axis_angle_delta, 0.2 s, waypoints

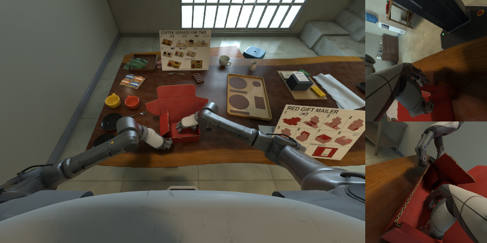R 522 -25 19, 7 1 -100, -3 100 1, 59, tips 13 15 134, 26 91 136, 6 88 135, -11 89 132. L 437 118 90, 59 -19 -78, 61 75 27, 50, tips 14 -25 133, 25 -91 135, 7 -91 135, -11 -92 131. Base. Head 0 57. Camera 122 2 756, 54 0 -84, 0 -100 0

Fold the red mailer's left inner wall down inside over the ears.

right position: 0.0 -0.1 -0.7; rotation: -0.88 -0.27 -0.40 0.9; gripper: 6.2; thumb: 0.0 0.1 -0.1; index: -0.1 0.6 0.0; middle: 0.0 0.0 0.0; ring: 0.0 0.0 0.0
left position: 0.0 -0.9 0.4; rotation: -0.27 0.30 -0.92 0.5; gripper: 3.4; thumb: 0.1 -0.6 0.0; index: 0.0 0.1 0.0; middle: 0.0 0.0 0.0; ring: 0.0 0.1 0.0
base: 0.0 0.0 0.0
head: 0.1 -0.1
